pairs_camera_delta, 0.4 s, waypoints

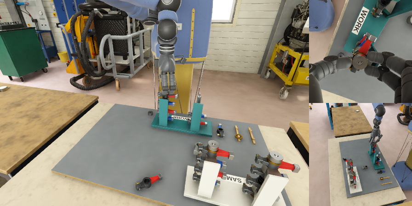R 52 -51 741, 1 86 51, 13 50 -85, 26, tips 0 -28 159, 15 21 161, -15 19 161. Base. Camera 525, -1 -86 -51

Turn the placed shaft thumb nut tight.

position x=+2 y=-1 z=+0 rotation rx=-0.3 ry=-31.3 rz=-18.6 grip=+2 thumb thumb_x=+0 thumb_y=+2 thumb_z=-1 index index_x=+0 index_y=+3 index_z=-1 middle middle_x=+0 middle_y=+5 middle_z=-1 | base forward=+0 left=+0 turn_left=+0.0
